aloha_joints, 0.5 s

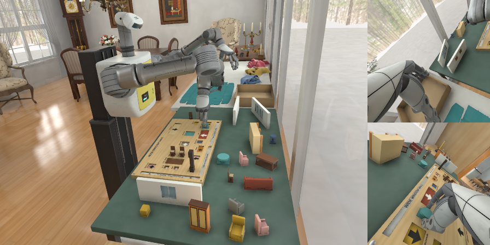R joints 104 8 -101 89 -74 97 5, 408 60 43, -1 -1 -100, 1 -100 1, 17, tips 15 29 134, 17 75 135, 7 49 67, -11 46 60. L joints -5 81 34 115 99 -83 -7, 473 541 236, 0 0 -100, -87 50 0, 104, tips 9 10 133, 25 -112 135, 7 -113 135, -11 -113 131. Torso joints 638. Base. Camera 645 -1125 596, -26 87 -41, 96 25 -8
[-0.096, 1.417, 0.591, 2.008, 1.726, -1.444, -0.129, 1.00, 0.009, 0.010, 0.133, 0.025, -0.112, 0.135, 0.007, -0.113, 0.135, -0.011, -0.113, 0.131, 1.809, 0.139, -1.764, 1.558, -1.295, 1.699, 0.089, 0.16, 0.015, 0.029, 0.134, 0.017, 0.075, 0.135, 0.007, 0.049, 0.067, -0.011, 0.046, 0.060, 0.638, 0.000, 0.000, 0.000]

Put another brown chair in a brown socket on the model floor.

[-0.096, 1.417, 0.590, 2.007, 1.726, -1.444, -0.130, 1.00, 0.009, 0.010, 0.133, 0.025, -0.112, 0.135, 0.007, -0.113, 0.135, -0.011, -0.113, 0.131, 1.835, 0.103, -1.695, 1.478, -1.093, 1.735, 0.344, 0.19, 0.014, 0.026, 0.134, 0.016, 0.075, 0.135, 0.006, 0.048, 0.079, -0.011, 0.044, 0.071, 0.638, 0.000, 0.000, 0.000]
